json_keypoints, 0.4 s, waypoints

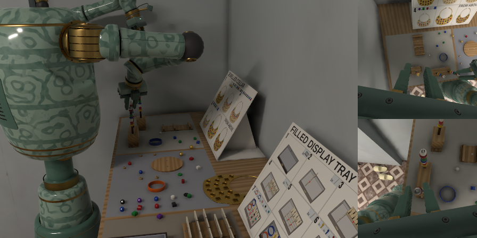R 347 2 177, 17 48 -86, 94 -35 -1, 23. L 557 124 408, 19 -34 -92, -86 -50 0, 26. Base. Camera -505 -1140 591, 67 67 -32, 70 -71 -4
{"right": {"points": [327.1, -55.4, 280.4, 327.3, 9.1, 177.0, 367.2, -5.9, 176.5]}, "left": {"points": [533.8, 164.4, 518.6, 536.9, 112.4, 408.1, 577.0, 135.8, 408.0]}, "base": [0.0, 0.0, 0.000]}

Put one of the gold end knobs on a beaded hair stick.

{"right": {"points": [324.3, -62.3, 282.6, 324.7, 2.3, 179.2, 364.6, -12.8, 178.7]}, "left": {"points": [533.8, 164.4, 518.6, 536.9, 112.4, 408.0, 577.0, 135.8, 407.9]}}
